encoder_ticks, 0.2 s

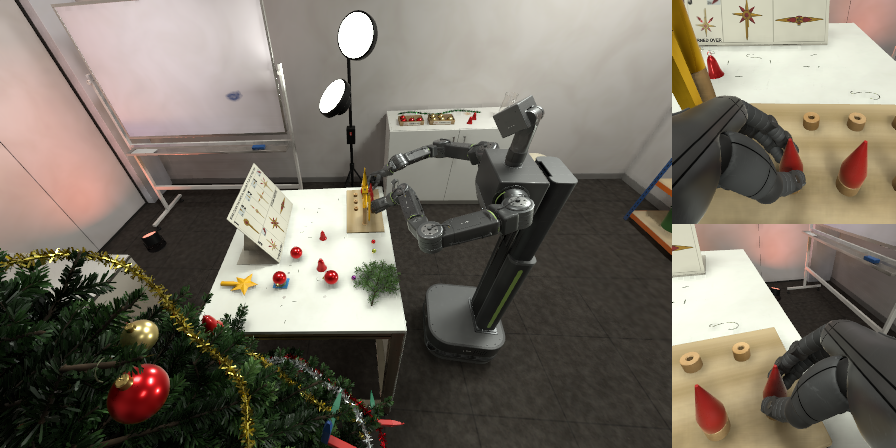R joints 59 56 -64 105 40 -54 98, 616 -214 1039, 31 53 -79, 87 -50 0, 14, tips 13 25 105, 20 51 106, 5 52 106, -8 34 53, -18 33 48. L joints 75 20 -86 99 27 -75 128, 591 -45 1039, 31 -53 -79, -87 -50 0, 14, tips 13 -27 104, 20 -53 105, 5 -55 105, -8 -34 54, -18 -33 48. Torso joints 787. Base. Camera 533 1069 1916, 17 -73 -66, -98 -17 -7
2719,2687,1324,3243,2500,1438,3161,14,13,25,105,20,51,106,5,52,106,-8,34,53,-18,33,48,2905,2279,1069,3178,2357,1200,3509,14,13,-27,104,20,-53,105,5,-55,105,-8,-34,54,-18,-33,48,787,0,0,2048

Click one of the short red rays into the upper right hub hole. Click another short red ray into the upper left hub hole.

2719,2687,1324,3243,2500,1439,3162,0,15,41,100,19,43,103,4,43,102,-8,34,52,-17,33,47,2905,2279,1069,3177,2359,1200,3508,0,15,-46,97,19,-43,102,5,-46,102,-8,-34,52,-17,-33,47,787,0,0,2048
